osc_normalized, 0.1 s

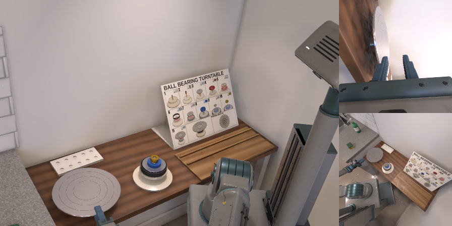R 478 16 88, 45 -89 0, 0 -1 100, 30. Base. Camera 326 865 1060, -4 -84 -54, -99 -2 10

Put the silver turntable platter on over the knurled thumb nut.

[0.003, -0.028, -0.073, 0.000, 0.000, 0.000, 0.45, 0.000, 0.000, 0.000]
